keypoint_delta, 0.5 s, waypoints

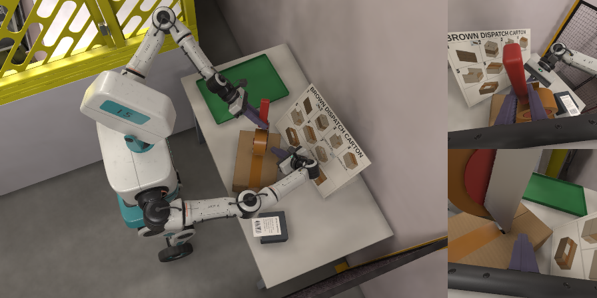R 203 1543 635, -44 68 59, 79 -1 61, 0. L 146 1371 680, 73 57 -38, -13 -43 -89, 22. Base. Camera 1664, -1 92 38, 100 1 0

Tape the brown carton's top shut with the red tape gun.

R498512500500505493507505498 L512519573498498495494496475 B500500500
